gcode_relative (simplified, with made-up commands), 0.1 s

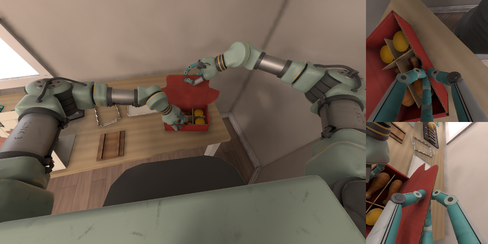R 596 -96 250, 32 76 -57, 94 -18 29, 0, tips 0 -11 146, 5 4 146, -5 2 145. L 459 -44 68, 4 -40 -92, -98 16 -12, 0, tips 0 9 146, 5 -4 146, -5 -4 146. Base. Head -8 56. Camera 98 -11 628, 55 -7 -83, -13 -99 0

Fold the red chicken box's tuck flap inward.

T1 G91 G1 X-1.1 Y-0.2 Z-0.9 A-0.2 B-1.4 C0.0 S18.2
T2 G91 G1 X0.0 Y0.0 Z0.0 A0.0 B0.0 C0.0 S19.8
